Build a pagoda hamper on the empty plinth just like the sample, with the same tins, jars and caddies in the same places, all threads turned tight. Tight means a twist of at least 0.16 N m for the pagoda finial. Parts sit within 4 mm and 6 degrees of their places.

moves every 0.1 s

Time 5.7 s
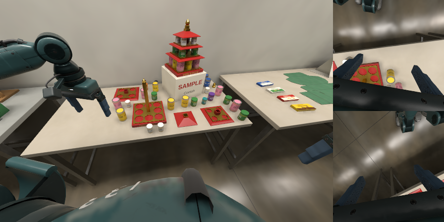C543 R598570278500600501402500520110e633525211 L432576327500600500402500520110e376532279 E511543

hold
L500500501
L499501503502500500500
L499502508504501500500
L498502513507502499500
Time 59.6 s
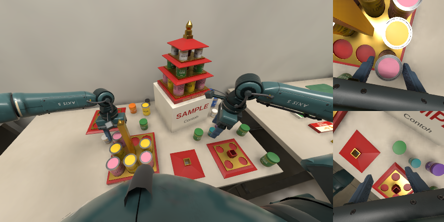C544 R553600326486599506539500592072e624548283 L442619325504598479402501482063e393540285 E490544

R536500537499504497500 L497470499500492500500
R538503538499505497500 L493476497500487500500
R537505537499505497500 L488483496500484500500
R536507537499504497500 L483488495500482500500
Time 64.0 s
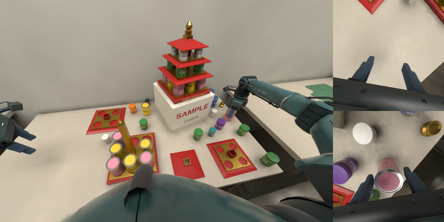C544 R602628375501600500557500582062e608558301 L372600305513598512564500423063e366540225 E490544

R500505500
hold
hold
hold
R500490500
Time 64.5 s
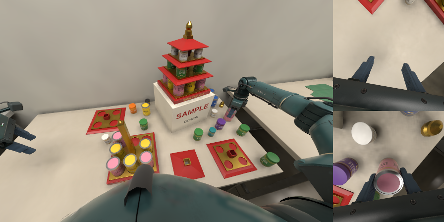C544 R602629375501600500557500582052e607559301 L372600305513598512564500423063e366540225 E490544

R500478500
R500467500e508483496
R498464498
R492466490
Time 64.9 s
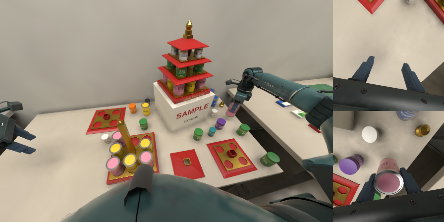C544 R602615374501600500557499582052e610553300 L372600305513598512564500423063e366540225 E490544

R485471481
R477475470
R469479463
R464483460
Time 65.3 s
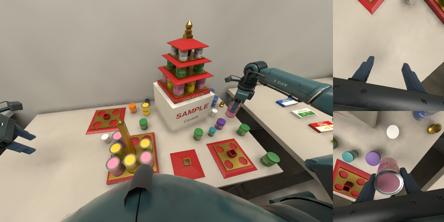C544 R591606361501600501557499582052e618549292 L372600305513598512564500423063e366540225 E490544

R461486461
R459489462
R457491463
R456492466
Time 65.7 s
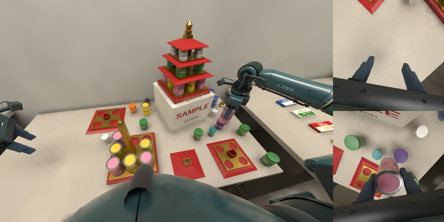C544 R574601346501600501557499582052e621548288 L372600305513598512564500423063e366540225 E490544

R453493468
R450494471
R450495474
R448495477e480502525
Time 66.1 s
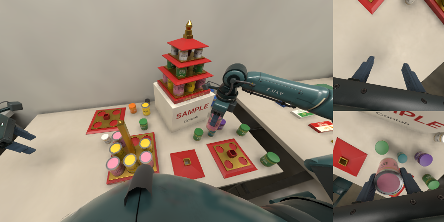C544 R553599334500600501557500582052e617549293 L372600305513598512564500423063e366540225 E490544

R447496480
R446497483500499500500
R446498486 L500500500
R445498490
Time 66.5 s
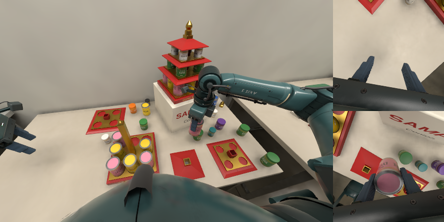C544 R530598327500600500556500583052e604551306 L372600305513598512564500423063e366540225 E490544

R445498494
R443499496
R443500499
R444500502
